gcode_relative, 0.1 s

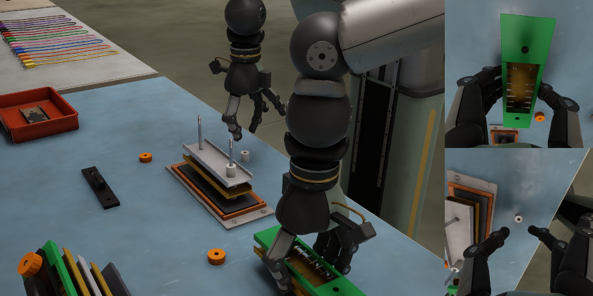R 317 0 74, 0 1 -100, -94 -33 0, 31, tips 0 -25 145, 23 101 131, 0 24 146, -23 102 129. L 460 379 38, 1 0 -100, 100 -1 1, 46, tips 0 34 145, 23 -30 146, 0 -30 146, -23 -30 147. Base. Camera 813 776 488, -44 -78 -45, -87 50 -1

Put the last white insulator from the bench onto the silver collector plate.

T1 G91 G1 X-0.1 Y-0.8 Z-8.4 A0.0 B0.0 C0.0 S31.7
T2 G91 G1 X0.0 Y0.0 Z0.0 A0.0 B0.0 C0.0 S31.2
